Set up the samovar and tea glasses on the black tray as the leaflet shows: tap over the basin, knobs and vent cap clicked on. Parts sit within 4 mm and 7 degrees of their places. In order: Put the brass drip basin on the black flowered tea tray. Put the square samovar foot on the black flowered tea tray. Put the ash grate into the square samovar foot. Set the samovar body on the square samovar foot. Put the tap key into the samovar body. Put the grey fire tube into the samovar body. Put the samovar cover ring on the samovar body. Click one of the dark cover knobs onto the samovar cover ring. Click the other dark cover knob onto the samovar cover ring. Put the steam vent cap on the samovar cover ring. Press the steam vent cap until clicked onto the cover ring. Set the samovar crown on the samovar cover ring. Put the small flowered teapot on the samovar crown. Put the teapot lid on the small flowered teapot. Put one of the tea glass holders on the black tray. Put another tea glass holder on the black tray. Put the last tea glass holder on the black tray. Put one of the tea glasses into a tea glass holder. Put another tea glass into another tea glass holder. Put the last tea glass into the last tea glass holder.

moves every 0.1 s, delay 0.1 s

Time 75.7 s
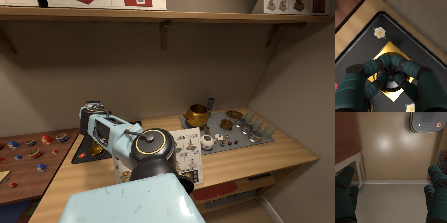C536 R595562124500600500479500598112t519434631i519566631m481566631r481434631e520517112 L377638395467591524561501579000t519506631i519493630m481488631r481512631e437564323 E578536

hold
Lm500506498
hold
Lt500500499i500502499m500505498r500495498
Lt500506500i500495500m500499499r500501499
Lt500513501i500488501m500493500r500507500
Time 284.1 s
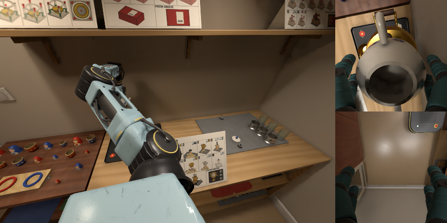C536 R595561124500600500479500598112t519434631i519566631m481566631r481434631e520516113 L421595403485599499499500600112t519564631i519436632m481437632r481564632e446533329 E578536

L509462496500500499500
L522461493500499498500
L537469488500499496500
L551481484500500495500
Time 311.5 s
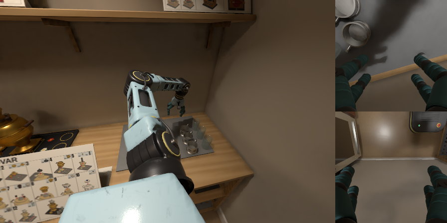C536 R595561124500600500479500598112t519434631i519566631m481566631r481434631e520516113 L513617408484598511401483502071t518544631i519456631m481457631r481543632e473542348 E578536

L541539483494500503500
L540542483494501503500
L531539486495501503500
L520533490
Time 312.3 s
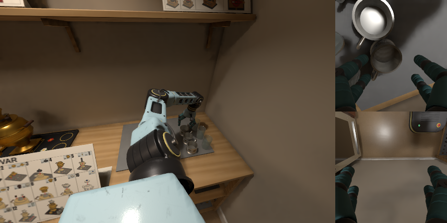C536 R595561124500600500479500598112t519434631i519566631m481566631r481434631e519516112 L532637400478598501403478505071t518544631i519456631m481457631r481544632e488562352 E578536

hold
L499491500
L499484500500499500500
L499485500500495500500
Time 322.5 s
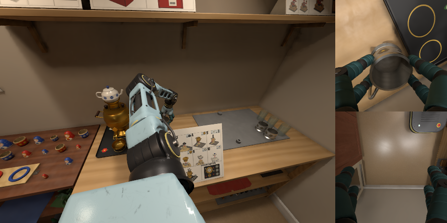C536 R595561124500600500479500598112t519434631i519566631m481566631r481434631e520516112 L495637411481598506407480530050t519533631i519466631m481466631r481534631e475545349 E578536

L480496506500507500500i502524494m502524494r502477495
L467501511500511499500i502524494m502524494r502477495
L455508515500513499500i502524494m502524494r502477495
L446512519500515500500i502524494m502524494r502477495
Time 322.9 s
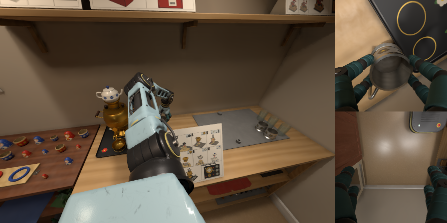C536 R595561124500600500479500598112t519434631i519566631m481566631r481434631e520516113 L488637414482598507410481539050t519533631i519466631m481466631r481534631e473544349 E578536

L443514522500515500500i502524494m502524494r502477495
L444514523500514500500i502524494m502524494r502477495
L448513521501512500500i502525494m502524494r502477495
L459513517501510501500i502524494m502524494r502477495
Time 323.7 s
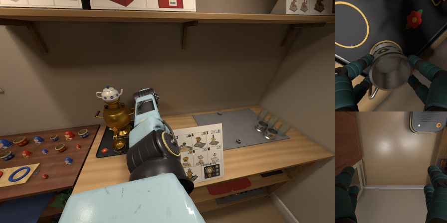C536 R595561124500600500479500598112t519434631i519566631m481566631r481434631e520516112 L460647425486598511422482560050t519533631i519466631m481466631r481534631e478559351 E578536

Li502524494m502524494r502477495
Li502524494m502524494r502477495
Li502524494m502524494r502477495
L500501499i502525494m502524494r502477495
L501503499501500500500i502525494m502524494r502477495
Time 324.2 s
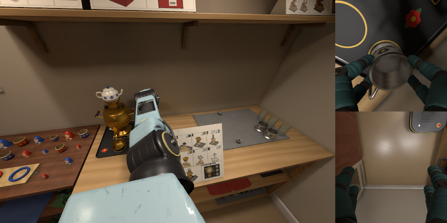C536 R595561124500600500479500598112t519434631i519566631m481566631r481434631e520516112 L460647426485598511423481560050t519533631i519466631m481466631r481534631e478560351 E578536

L501506499i502524494m502524494r502477495
L501509499i502524493m502524494r502477495
L500507499i502524493m502524494r502477495
Li502524494m502524494r502477495
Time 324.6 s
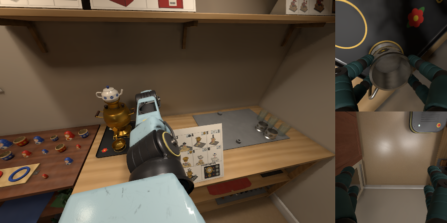C536 R595561124500600500479500598112t519434631i519566631m481566631r481434631e520516112 L460650426485598512423481560050t519533631i519466631m481466631r481534631e479562351 E578536

Li502524494m502524494r502477495
L499500499i502524494m502524494r502477495
Li502524494m502524494r502477495
Li502524494m502524494r502477495
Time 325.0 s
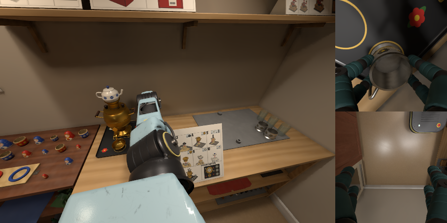C536 R595561124500600500479500598112t519434631i519566631m481566631r481434631e520516113 L460650426485598512423481560050t519533631i519466631m481466631r481534631e480563351 E578536

Li502524494m502524494r502477495
Lt499490498i502516497m502516497r502485498
Lt500498500i500504500m500504500r500496500
Lt500502500i500498500m500498500r500502500
Lt500503500i500496500m500496500r500503500
Lt500507500i500494500m500494500r500506500
Lt500510500i500490500m500490500r500510500
Li500493500m500493500r500507500
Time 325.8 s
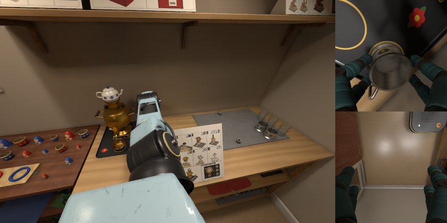C536 R595561124500600500479500598112t519434631i519566631m481566631r481434631e520516112 L460650426485598512423481560060t519538631i519461631m481461631r481539631e480563351 E578536

Lt500504500i500496500m500496500r500504500
hold
hold
L500496499
L500486499
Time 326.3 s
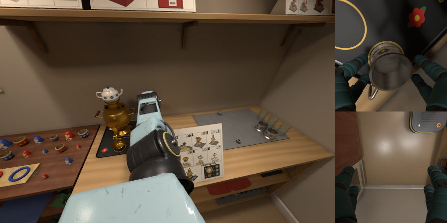C536 R595561124500600500479500598112t519434631i519566631m481566631r481434631e520516112 L460650426485598512423481560072t519544631i519456631m481456631r481544631e480563351 E578536

L503477497499499500500
L516474493499495499500
L531478487499491499500
L547484482500489499500
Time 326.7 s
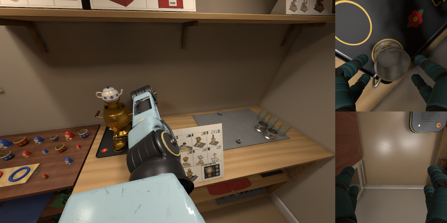C536 R595561124500600500479500598112t519434631i519566631m481566631r481434631e520516112 L463644424485598511421482558072t519544631i519456631m481456631r481544631e476557351 E578536

L558488478500490499500
L563491476500491499500
L564493475499491498500
L564495475499490498500
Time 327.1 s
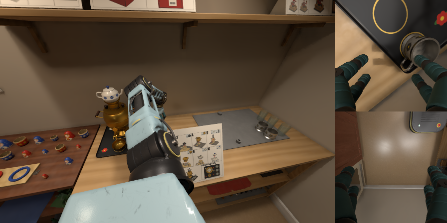C536 R595561124500600500479500598112t519434631i519566631m481566631r481434631e520516113 L479640419484598509415481549072t519544631i519456631m481456631r481544631e473547349 E578536

L563494475499489498500e506501502
L563493475499489498500e507506503
L563491475499490498500e508511504
L563490476499490499500
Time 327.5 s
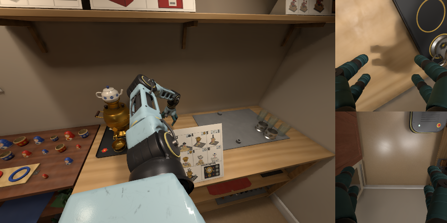C536 R595561124500600500479500598112t519434631i519566631m481566631r481434631e520516113 L501638410484599507409483538072t519544631i519456631m481456631r481544631e475546350 E578536

L562488476499491499500
L562489476500490498500
L559491477500490498500
L551496480500488498500
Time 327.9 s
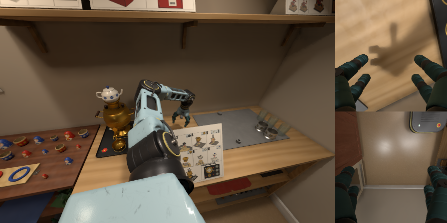C536 R595561124500600500479500598112t519434631i519566631m481566631r481434631e520516113 L525634401485599504405484526072t519544631i519456631m481456631r481544631e479552351 E578536

L540500485500488498500
L524502490
L511501495500496499500
L502500498
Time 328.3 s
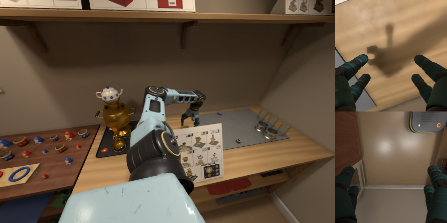C536 R595561124500600500479500598112t519434631i519566631m481566631r481434631e519516112 L538634397486599503402486515072t519544631i519456631m481456631r481544631e486558352 E578536

hold
hold
hold
B502500500
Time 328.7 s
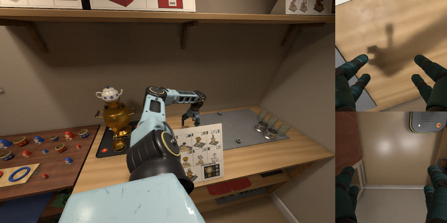C536 R595561124500600500479500598112t519434631i519566631m481566631r481434631e520516113 L539634397486599502402486514072t519544631i519456631m481456631r481544631e486559352 E578536

B508500500
B515500500
B521501500
B528501499
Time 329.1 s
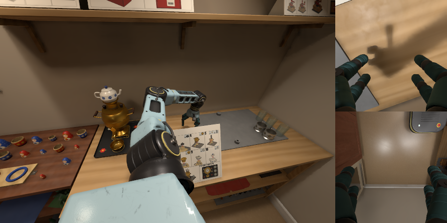C536 R595561124500600500479500598112t519434631i519566631m481566631r481434631e520516113 L539634397487599503402487514072t519544631i519456631m481456631r481544631e486559352 E578536

B534501499
B540500500
B545501500
B550501499
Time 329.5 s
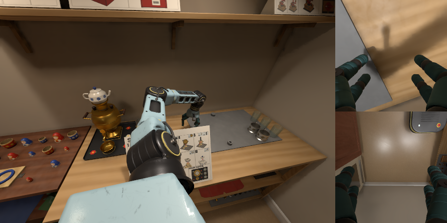C536 R595561124500600500479500598112t519434631i519566631m481566631r481434631e518516112 L539634397487599502402486514072t519544631i519456631m481456631r481544631e484559352 E578536

B553501499
B557501499
B559501499
B561501499
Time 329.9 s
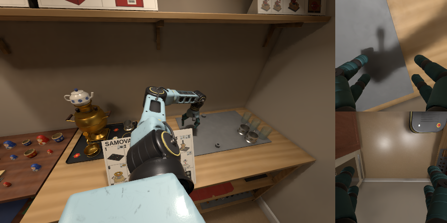C536 R595561124500600500479500598112t519434631i519566631m481566631r481434631e517516112 L539634397487599502402486514072t519544631i519456631m481456631r481544631e483559352 E578536

B562501499
B563501499
B563501499
B561502499
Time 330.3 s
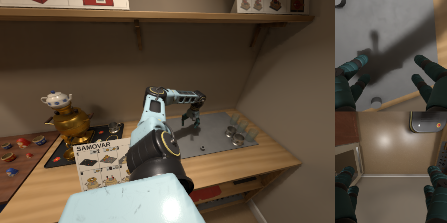C536 R595561124500600500479500598112t519434631i519566631m481566631r481434631e516516112 L539634397486599502402486514072t519544631i519456631m481456631r481544631e483559352 E578536

B559502499
B556501499
B553501499
B548501500
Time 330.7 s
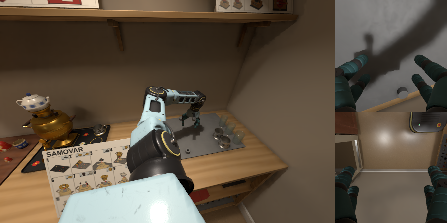C536 R594561124500600500479500598112t519434631i519566631m481566631r481434631e516516112 L538634397486599502402486514072t519544631i519456631m481456631r481544631e483559351 E578536

B544501500
B539500499
B533500499
B526501500
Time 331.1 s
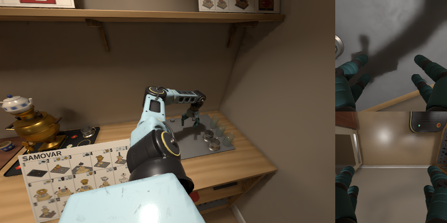C536 R594561124500600500479500598112t519434631i519566631m481566631r481434631e517516112 L538634396486599502402486514072t519544631i519456631m481456631r481544631e483559352 E578536

B520501500
B513500500
B506500500
hold
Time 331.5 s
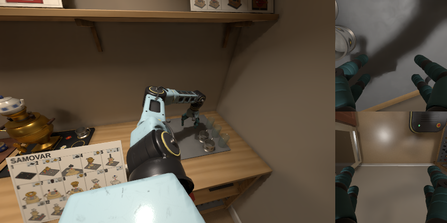C536 R594561123500600500479500598112t519434631i519566631m481566631r481434631e518516112 L538634396486599502402486514072t519544631i519456631m481456631r481544631e485558352 E578536

hold
hold
hold
L508495497500499500500
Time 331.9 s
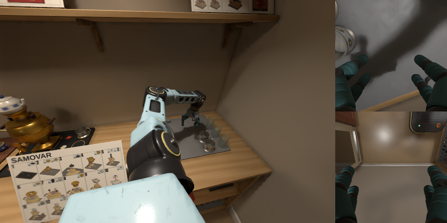C536 R594561124500600500479500598112t519434631i519566631m481566631r481434631e520516113 L539634397487599502402486514072t519544631i519456631m481456631r481544631e486559353 E578536

L517490493500497500500
L531492486500494499500
L544497480500492499500
L553504476500491499500
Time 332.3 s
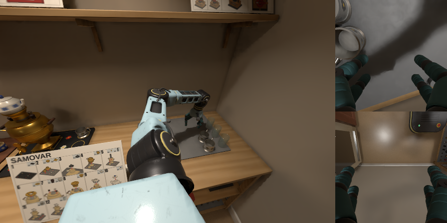C536 R595561124500600500479500598112t519434631i519566631m481566631r481434631e520516113 L546632394487599502401487510072t519544631i519456631m481456631r481544631e489561353 E578536

L554508476500491499500
L545512480500492499500
L532514485500494499500
L517511491500496499500
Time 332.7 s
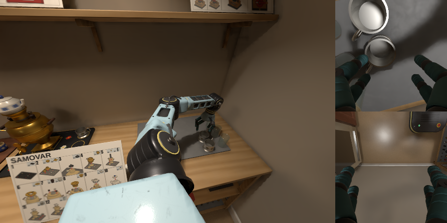C536 R594561124500600500479500598112t519434631i519566631m481566631r481434631e519516113 L563635387487599500401487500072t519544631i519456631m481456631r481544631e501570351 E578536

hold
hold
hold
hold
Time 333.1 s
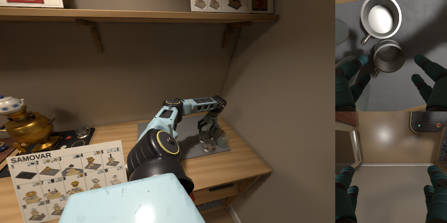C536 R594561124500600500479500598112t519434631i519566631m481566631r481434631e519516113 L566637385488599500401488497072t519544631i519456631m481456631r481544631e506572350 E578536

L499507499
L498514499
L498521499
L498524499
L498523499
